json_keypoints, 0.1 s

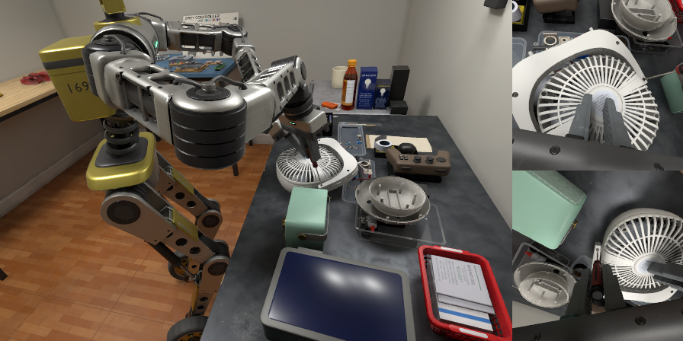R 425 -255 902, 28 0 -96, -34 93 -10, 14. L 456 -141 844, 48 -48 -73, -70 -71 0, 16. Base. Camera 184 -797 1271, 15 81 -57, 97 -24 -8
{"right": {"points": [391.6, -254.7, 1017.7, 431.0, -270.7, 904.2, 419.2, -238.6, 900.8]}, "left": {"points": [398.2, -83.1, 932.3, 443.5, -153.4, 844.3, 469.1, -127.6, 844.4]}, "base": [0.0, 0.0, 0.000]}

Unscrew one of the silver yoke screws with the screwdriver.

{"right": {"points": [392.8, -257.1, 1018.8, 424.7, -266.7, 903.1, 427.2, -246.4, 903.9]}, "left": {"points": [399.4, -83.9, 924.7, 443.7, -153.4, 835.6, 469.3, -127.5, 835.6]}}
